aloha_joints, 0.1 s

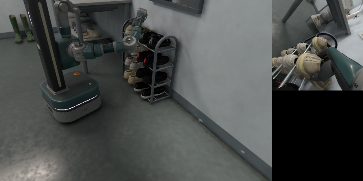R joints 97 37 -65 69 100 -79 -49, 663 -123 565, 34 -4 -94, 21 98 4, 58, tips 14 5 126, 23 80 126, 4 78 127, -13 75 123, -32 86 111. Torso joints 50. Base. Camera -486 -1279 1057, 58 59 -57, 73 -69 2
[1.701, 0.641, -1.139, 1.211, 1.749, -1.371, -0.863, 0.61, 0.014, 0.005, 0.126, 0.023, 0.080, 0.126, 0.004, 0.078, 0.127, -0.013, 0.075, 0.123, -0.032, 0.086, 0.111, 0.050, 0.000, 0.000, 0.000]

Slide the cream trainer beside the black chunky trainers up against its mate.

[1.706, 0.640, -1.139, 1.214, 1.745, -1.371, -0.848, 0.45, 0.020, 0.045, 0.120, 0.022, 0.062, 0.123, 0.004, 0.066, 0.125, -0.013, 0.064, 0.121, -0.032, 0.086, 0.111, 0.050, 0.000, 0.000, 0.000]
